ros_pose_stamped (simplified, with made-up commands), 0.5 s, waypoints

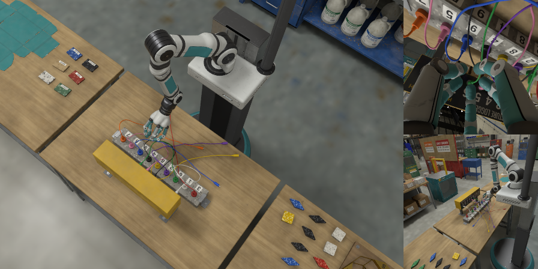R 460 -97 173, 69 -1 -73, 33 90 30, 28, tips 0 -22 146, 20 -7 147, 13 18 147, -13 18 146, -21 -7 146. Base. Camera 1022 525 1965, -37 -22 -90, -61 79 6
pose: {position: {x: 0.4602, y: -0.0967, z: 0.1729}, orientation: {x: 0.215, y: 0.904, z: 0.080, w: 0.362}}
gripper: {position: 0.0282}
thumb: {thumb_x: 0.0000, thumb_y: -0.0221, thumb_z: 0.1464}
index: {index_x: 0.0204, index_y: -0.0071, index_z: 0.1470}
middle: {middle_x: 0.0133, middle_y: 0.0179, middle_z: 0.1466}
ring: {ring_x: -0.0128, ring_y: 0.0178, ring_z: 0.1464}
little: {little_x: -0.0211, little_y: -0.0069, little_z: 0.1464}
base: {forward: 0.0000, left: 0.0000, turn_left: 0.000}

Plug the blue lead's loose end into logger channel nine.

pose: {position: {x: 0.4377, y: 0.0173, z: 0.1583}, orientation: {x: 0.437, y: 0.875, z: 0.142, w: 0.156}}
gripper: {position: 0.0288}
thumb: {thumb_x: 0.0000, thumb_y: -0.0213, thumb_z: 0.1469}
index: {index_x: 0.0205, index_y: -0.0072, index_z: 0.1470}
middle: {middle_x: 0.0132, middle_y: 0.0179, middle_z: 0.1467}
ring: {ring_x: -0.0126, ring_y: 0.0176, ring_z: 0.1466}
little: {little_x: -0.0207, little_y: -0.0068, little_z: 0.1469}
base: {forward: 0.0000, left: -0.0001, turn_left: 0.000}
